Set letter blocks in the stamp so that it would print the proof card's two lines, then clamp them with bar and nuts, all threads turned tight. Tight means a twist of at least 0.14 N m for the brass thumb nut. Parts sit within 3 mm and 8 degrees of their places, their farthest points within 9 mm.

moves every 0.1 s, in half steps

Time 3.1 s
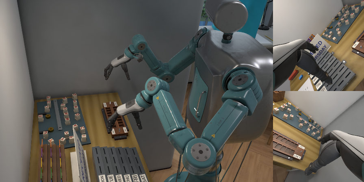C532 R490671557500600500400500493096t515488623i521606624m504606625e558674584 L504668454500600500600500506096t515512623i521394624m504394625e561644394

hold
R500494500 L500494500
R500482500e502482502 L500482500e504498508
R500468500e506464502 L500468502e510492514
R502454500e506452502 L502456500e510480516
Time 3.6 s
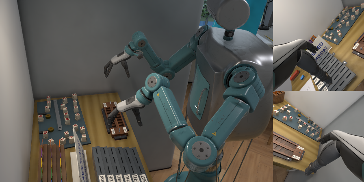C532 R490666557500600500400500494096t515488623i521606624m504606625e557670584 L504663454500600500600500506096t515512623i521394624m504394625e562643395

R502448500e500450500 L502448500e506472516
R500448500e500450500 L500448500e506470514
R498452500e504452502 L500454500e506468512
R500458500e506454502 L500458500e508468510
R500458500e506456502 L500458500e508468510
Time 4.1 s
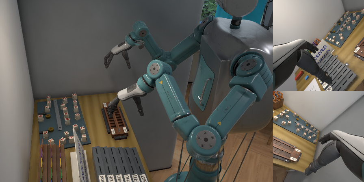C532 R490653557500600500400500494096t515488623i521606624m504606625e558657584 L505650454500600500600500506096t515512623i521394624m504394625e564634399

R500460500e506456500 L500458500e508468510
R500460500e506456500 L500460500e508468510
R500460500e506456502 L500462500e508470510
R500464500e506456502 L498464500e508472512
R498472500e512462502 L498472500e512476512
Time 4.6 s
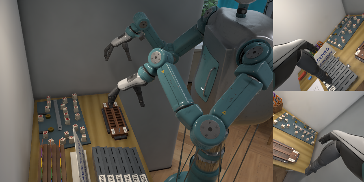C532 R490643557500600500400500494096t515488623i521606624m504606625e559645585 L504640454500600500600500506096t515512623i521394624m504394625e566626402

Re510476502 L500486500e510492512
Le506504508
hold
hold
hold
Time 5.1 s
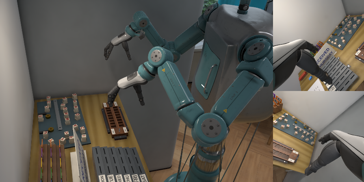C532 R490642557500600500400500494096t515488623i521606624m504606625e561642585 L504639454500600500600500506096t515512623i521394624m504394625e567625404

hold
Lm500503500
Li498500500m500520498
Li496500500m500547483
Li495500500m502557459
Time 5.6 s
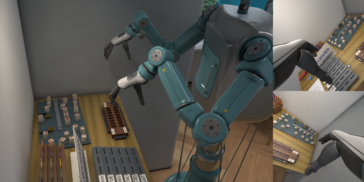C532 R490642557500600500400500494096t515488623i521606624m504606625e561642585 L504639454500600500600500506086t515512623i519395624m504427618e567625404

Li496500500m502542453
Lm502518465
hold
hold
R506504500500498500500 L502502496500506500500t500499500i500505501
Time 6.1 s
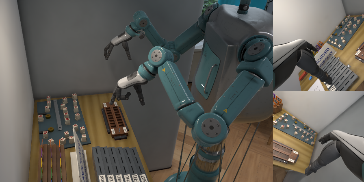C532 R490642557500600500400500493096t515488623i521606624m504606625e561642585 L504639454500600500600500506071t515512623i516395624m506457575e567625404

R516512498500496500500 L504504492500514500500t500494501i500511501
R536530493500492498500 L510508480500530500500t500488501i500516501
R556548489500488496500 L513512466500546500500t500484501i500514500
R570562486500484496500 L519516458500560500500t500487500i500513500
R578568486502482496500 L521516454500568500500t500488500i500513500
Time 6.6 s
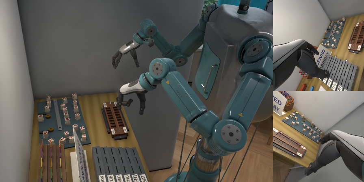C532 R503653555502600500401502483096t515488623i521606624m504606625e572648587 L508642446500600499595500468044t515495624i516416625m506457575e577623393

R582570486502482496500 L523518451502572500500t500487500i500513500
R582570486500482496500 L521518452502572500500t500487500i500512500
R580572486500480496500 L521518452500570500500t500488500i500510500
R580572486502480494500 L521518452500570500500t500491500i500504500
R580572486502482494500 L521518452500572500500t500491500i500504500
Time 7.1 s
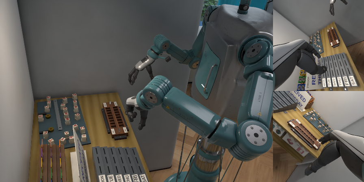C532 R525672551506600502406506466096t515488623i521606624m504606625e596653594 L513647433500600500556500417021t515479624i516430625m506457575e587616383

R580570486502482496500 L521518452500572500500t500494499i500509498m500500499
R580570486500480496500 L521518454500572500500t500501500i499501500
R582570486502480496500 L521520454500572500500t500499500i500501500
R580572486502482496500 L521520454498572500500t501485497i502512497m500500498
R580572484502482496500 L521518452498572500500t500499500i500499500m500500501
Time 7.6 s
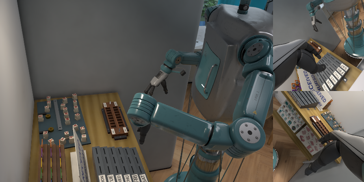C532 R546691547508600505414510451096t515488623i521606624m504606625e619650599 L519652420500600500493500400006t516470623i517439624m506457573e583615385

R582572486502482496500 L521518452498572500500t500494499i500505499m500499500
R582572486502482496500 L521518454498572500500t499506501i498492502m500500501e468480509
R580570486502482496500 L521520454498572500500e470466501
R580570486502480496500 L521518452498570500500e474462499
R574564486502482496500 L519516454498564500500e478466498
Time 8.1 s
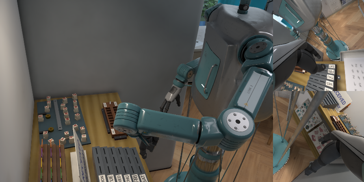C532 R568710544510599509424514437096t515488623i521606624m504606625e632644602 L525657408500600500434500425013t515473624i515433625m506457574e575609386

R564556489502486498500 L517514460498556500500i500499500e484472498
R544538491502490498500 L511510474500540500500e490482498
R524520495 L506506486500522500500e492490500
R508508498500498500500 Le498494500
R502502500
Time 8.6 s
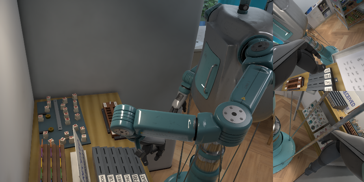C532 R576717542511599511428515432096t515488623i521606624m504606625e636643602 L527659403500600500418500443014t515474624i515433625m506457574e573604386

L500500500500500500500
hold
hold
B502500494
B506499485
B511499474
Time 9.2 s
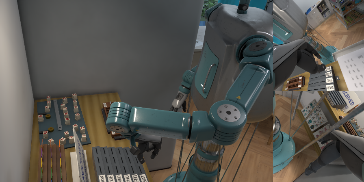C532 R576717544511599510426515434096t515488623i521606624m504606625e637643601 L522658406500600500416500446014t515474624i515433625m506457574e569604387

B515498463
B519497454
B522497446
L500500502 B525497439
B528496432
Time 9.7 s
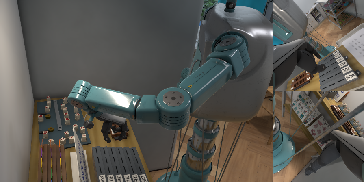C532 R572717553513599508414515451096t515488623i521606624m504606625e643643598 L492659429500600500407500464014t515474624i515433625m506457574e537604400

B529495428
B530495425
B531495423
B531495423
B530495425
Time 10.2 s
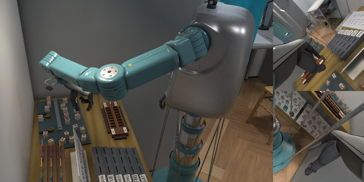C532 R570717568515599504404515478096t515488623i521606624m504606625e652643589 L457659472500600500400500493014t515474624i515433625m506457574e492604431

B529495428
B527496433
B525496439
B522497446
B519498454
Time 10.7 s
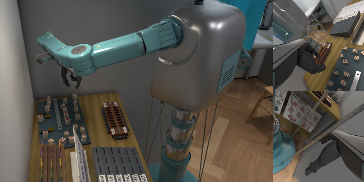C532 R572717580515599500401515501096t515488623i521606624m504606625e656643581 L439659514500600500401500517014t515474624i515433625m506457574e462604467

B515498463
B510498473
B506499484
hold
hold
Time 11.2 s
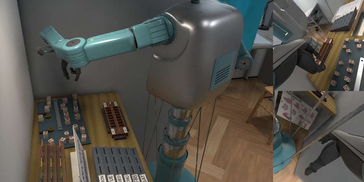C532 R573717583515599499401515508096t515488623i521606624m504606625e658643578 L436659527500600500403500524014t515474624i515433625m506457574e454604482

hold
hold
hold
hold
hold
E503501
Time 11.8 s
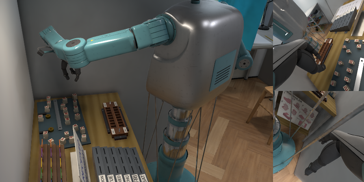C532 R573717583515599499401515508096t515488623i521606624m504606625e658643578 L436659527500600500403500524014t515474624i515433625m506457574e454604481

E519505
E547513
E580523
E610531
E629537
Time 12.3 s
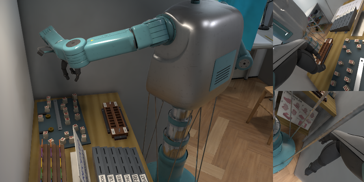C532 R573717583515599499401515508096t515488623i521606624m504606625e658643578 L436659527500600500403500524014t515474624i515433625m506457574e454604481

E636539
E629537
E609531
E578522
hold
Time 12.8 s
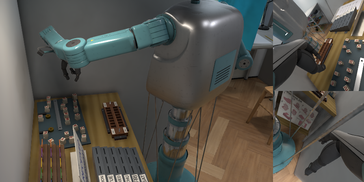C532 R573717583515599499401515508096t515488623i521606624m504606625e658643578 L436659527500600500403500524014t515474624i515433625m506457574e454604481

hold
hold
hold
hold
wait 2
L501504492498506500500
